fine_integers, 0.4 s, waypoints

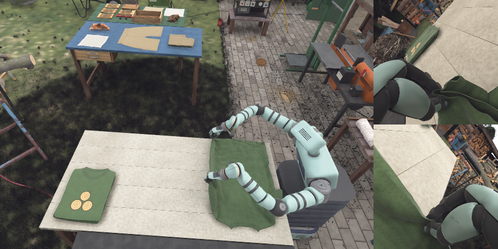R 737 -206 78, 17 0 -99, 99 1 17, 0, tips 14 37 103, 18 47 106, 4 42 103. L 779 199 150, 17 0 -99, -99 0 -17, 0, tips 15 -38 102, 18 -49 105, 7 -44 104. Base. Camera 929 903 1372, 0 -69 -73, -100 -5 4
73718,-20618,7777,21239,21368,1757,0,1444,3711,10255,1832,4732,10568,370,4248,10315,77870,19908,14997,-21368,21330,-1857,0,1490,-3771,10233,1814,-4852,10523,688,-4388,10368,0,0,0

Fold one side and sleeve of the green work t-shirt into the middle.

73343,-20651,7989,21134,21264,1933,0,1862,6971,8041,1519,1911,8926,407,3440,9820,77148,19723,15133,-21133,21470,-1906,36,1840,-6995,8015,1620,-2263,9095,438,-3387,9772,14,-2,0
